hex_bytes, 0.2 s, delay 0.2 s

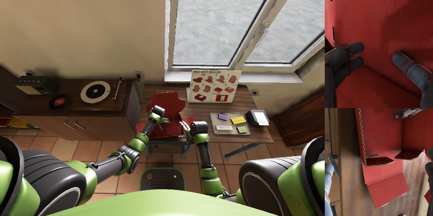R 149 824 307, -26 81 52, -13 -56 82, 126, tips 0 -75 145, 12 74 147, -12 74 147. L 19 914 411, 48 87 13, -84 50 -22, 39, tips 0 28 145, 12 -28 147, -12 -28 147. Base. Head 0 58. Camera 946, 0 85 53, 100 0 0

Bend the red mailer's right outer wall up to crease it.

61A88873E6889E86470008008008008008008008008008008008008008008008006CE800800800800800800800800800800800800800800
